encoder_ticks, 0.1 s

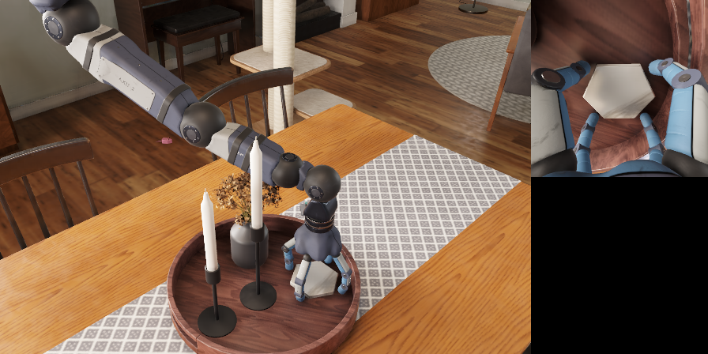R joints 2 54 29 1 -83 6, 554 -20 775, 0 0 -100, 99 -15 0, 112, tips 0 -64 147, 64 0 147, 0 64 147, -64 0 147. Torso joints 496. Base. Camera 759 -761 1576, -33 75 -57, 92 40 0
2070,2661,2381,2055,1102,2120,112,0,-64,147,64,0,147,0,64,147,-64,0,147,496,0,0,2048

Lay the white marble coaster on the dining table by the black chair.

2070,2665,2368,2054,1110,2121,112,0,-64,147,64,0,147,0,64,147,-64,0,147,496,0,0,2048
